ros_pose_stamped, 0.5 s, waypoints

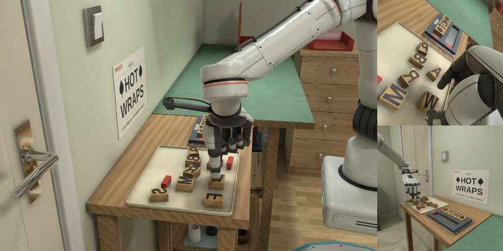R 460 262 862, 0 0 -100, 12 -99 0, 30, tips 22 31 176, 22 102 178, 9 62 105, -14 57 94, -30 56 84. Base. Camera 286 1058 1320, 27 -88 -39, -96 -29 -1
pose: {position: {x: 0.4596, y: 0.2619, z: 0.8620}, orientation: {x: 0.998, y: 0.061, z: 0.001, w: 0.002}}
gripper: {position: 0.0299}
thumb: {thumb_x: 0.0216, thumb_y: 0.0311, thumb_z: 0.1763}
index: {index_x: 0.0218, index_y: 0.1024, index_z: 0.1778}
middle: {middle_x: 0.0091, middle_y: 0.0621, middle_z: 0.1052}
ring: {ring_x: -0.0138, ring_y: 0.0569, ring_z: 0.0939}
little: {little_x: -0.0299, little_y: 0.0555, little_z: 0.0842}
base: {forward: 0.0000, left: 0.0000, turn_left: 0.000}

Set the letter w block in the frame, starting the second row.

pose: {position: {x: 0.4593, y: 0.2624, z: 0.8311}, orientation: {x: 0.998, y: 0.061, z: 0.000, w: 0.002}}
gripper: {position: 0.0296}
thumb: {thumb_x: 0.0218, thumb_y: 0.0311, thumb_z: 0.1763}
index: {index_x: 0.0217, index_y: 0.1025, index_z: 0.1777}
middle: {middle_x: 0.0090, middle_y: 0.0616, middle_z: 0.1049}
ring: {ring_x: -0.0138, ring_y: 0.0569, ring_z: 0.0937}
little: {little_x: -0.0295, little_y: 0.0554, little_z: 0.0843}
